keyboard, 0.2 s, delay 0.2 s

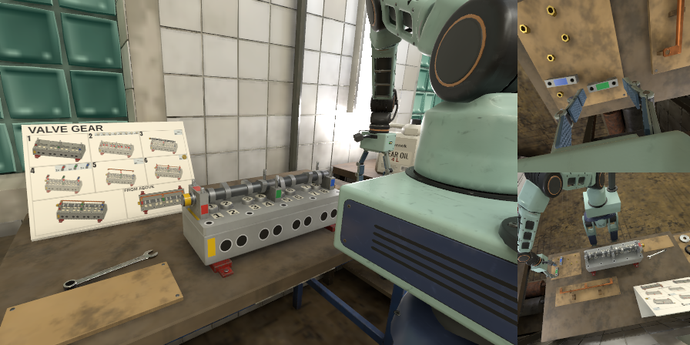R 410 278 892, 0 100 0, -54 0 84, 84. Base. Camera 1159, 1 27 96, 100 -2 0

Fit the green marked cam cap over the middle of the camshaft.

> d2 f12 s2 e1
